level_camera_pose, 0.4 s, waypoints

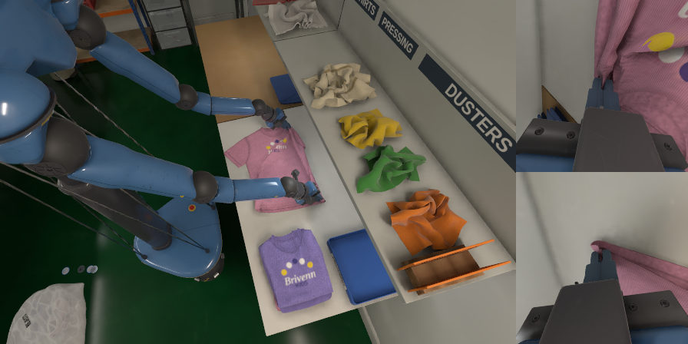R 229 977 451, 65 74 14, -68 66 -32, 4. L 121 976 854, 65 74 14, -70 67 -25, 4. Base. Camera 1002, -3 86 51, 100 3 0
R557744363565574514432566468004 L530744463565574514430567475004 B500500500

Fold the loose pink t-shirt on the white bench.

R557744363565574514432566468005 L530744463565574514430567475000 B519500501
